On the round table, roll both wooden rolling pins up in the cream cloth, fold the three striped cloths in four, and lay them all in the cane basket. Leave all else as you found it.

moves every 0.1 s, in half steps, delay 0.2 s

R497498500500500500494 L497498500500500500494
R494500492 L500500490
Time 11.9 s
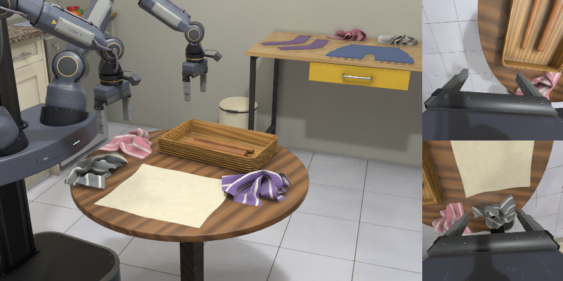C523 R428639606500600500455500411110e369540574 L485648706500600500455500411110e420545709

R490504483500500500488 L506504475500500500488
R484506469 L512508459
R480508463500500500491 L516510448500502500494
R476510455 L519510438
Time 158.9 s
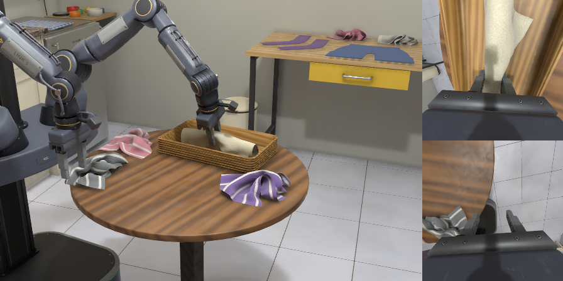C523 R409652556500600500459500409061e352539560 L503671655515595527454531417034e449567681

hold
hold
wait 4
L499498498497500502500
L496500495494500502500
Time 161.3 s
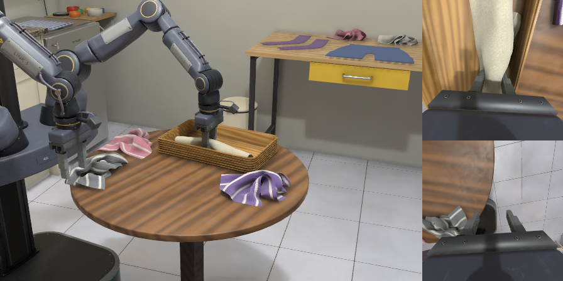C523 R409652556500600500459500409061e352539560 L498674644500600500451500413034e451571689

L499498498
hold
hold
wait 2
L497498500500500500504
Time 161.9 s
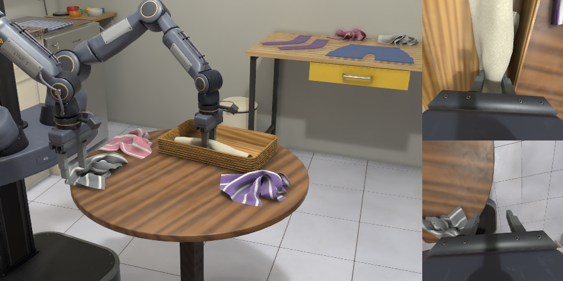C523 R409652556500600500459500409061e352539560 L497674643500600500451500413034e451571689

L497500500500500500509
hold
L498502501500500500510
hold
L498500501500500500490
hold
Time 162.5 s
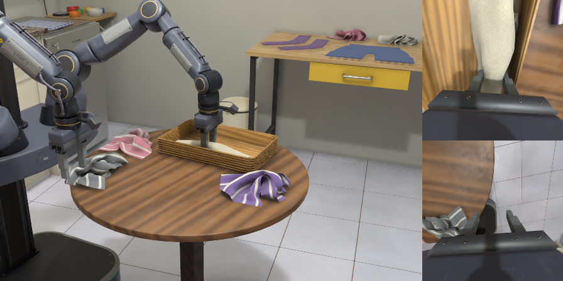C523 R409652556500600500459500409061e352539560 L497675643500600500451500413044e451571689

hold
hold
L498500501500500500503
hold
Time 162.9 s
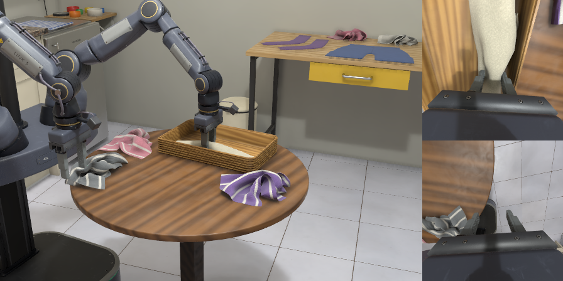C523 R409652556500600500459500409061e352539560 L497674643500600500451500413035e451571689

L498500501500500500506
hold
hold
hold
hold
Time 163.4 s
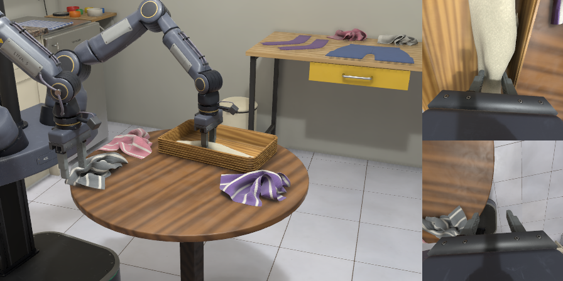C523 R409652556500600500459500409061e352539560 L497675643500600500451500413041e452571689

hold
hold
hold
hold
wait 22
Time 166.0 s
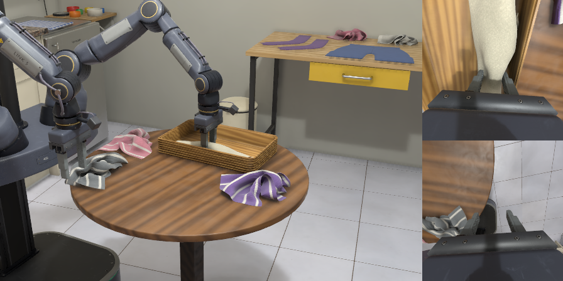C523 R409652556500600500459500409061e352539560 L497675643500600500451500413041e452571689

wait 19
L500500500500500500503
hold
L498498501500500500505
hold
hold
L498494501
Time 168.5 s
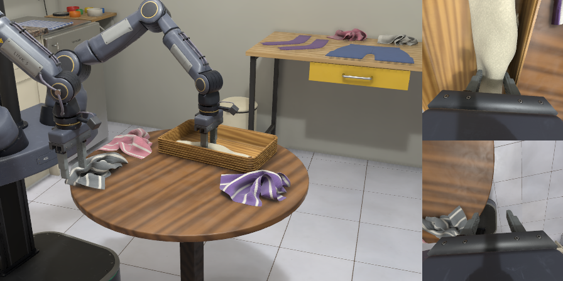C523 R409652556500600500459500409061e352539560 L497675643500600500451500413046e452571689

L498488501
L500478500
L499470498
L499462498
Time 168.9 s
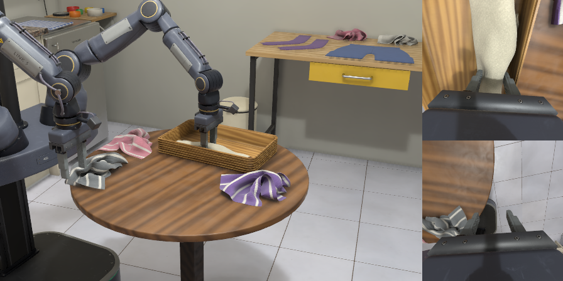C523 R409652556500600500459500409061e352539560 L497674644500600500451500413046e451571689

L498460501
L498460501
L500464500
L500470500
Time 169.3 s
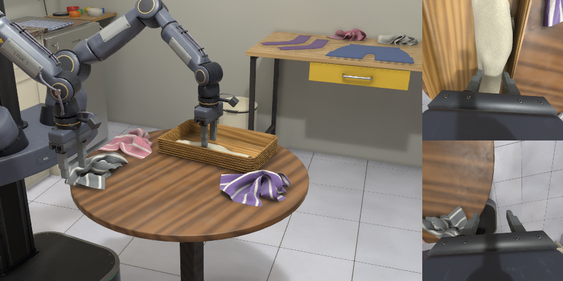C523 R409652556500600500459500409061e352539560 L497667643500600500451500413046e449567690

L500476500
hold
hold
hold
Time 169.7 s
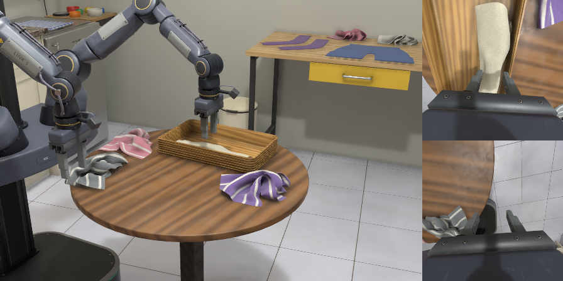C523 R409652556500600500459500409061e352539560 L498661643500600500451500413046e447565690

L500496487499496498504e506506498
L500494473499492498508
L502492459499490498500
L500492450499488498512
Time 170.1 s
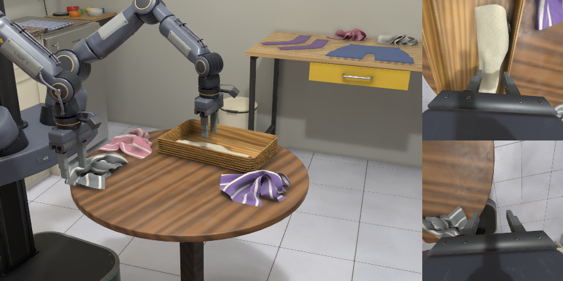C523 R409652556500600500459500409061e352539560 L498660642500600499452500412046e447565690

L502490446498486497500
L502490443499484496504
L505492444500486497500
L504494445499486498500
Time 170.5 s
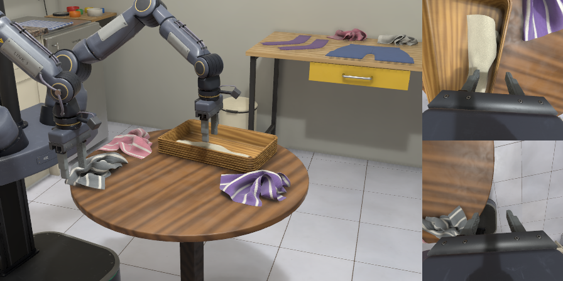C523 R409652556500600500459500409061e352539560 L498659631502600498460499408062e448566684

L504500445498488497500
L505502446499488496500
L508506444499488496500
L508510441499488496500
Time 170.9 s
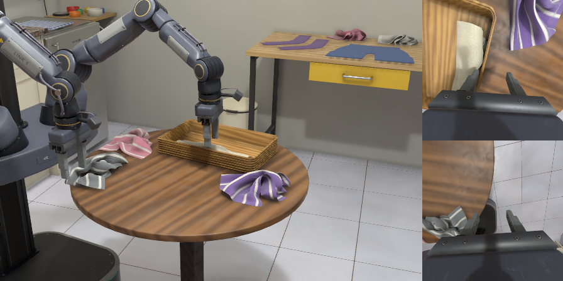C523 R409652556500600500459500409061e352539560 L500658620504600498469500405062e449568676

L510514443498488497500
L508514444498490497500
L509514448499490496500
L507514452499492496500
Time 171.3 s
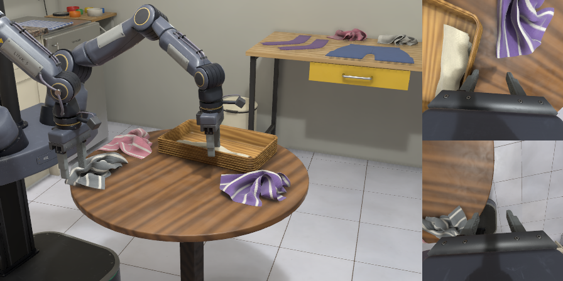C523 R409652556500600500459500409061e352539560 L502661608506600498478500402062e451573666

L506510465500492497500
L504508475499494498500
L502502486
L499500496
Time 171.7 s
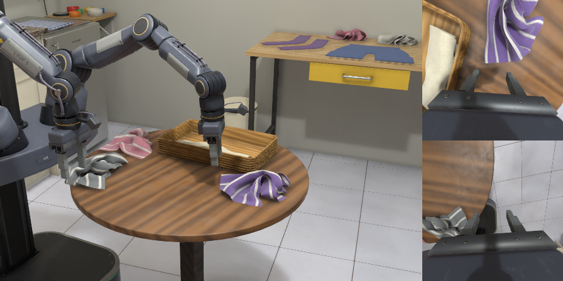C523 R409652556500600500459500409061e352539560 L504664599508600499484500401062e451579657

hold
hold
L502506503500502500497
L508514504501504502495
L512520506500504503500
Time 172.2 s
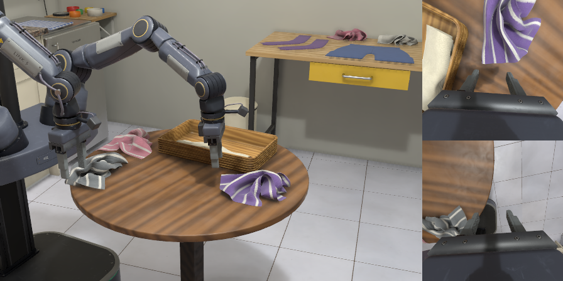C523 R409652556500600500459500409061e352539560 L504664597508600498484500401062e451580655

L513522508500504503500
L513524508501506504500
L513526508501506504495
L512526506501506504500
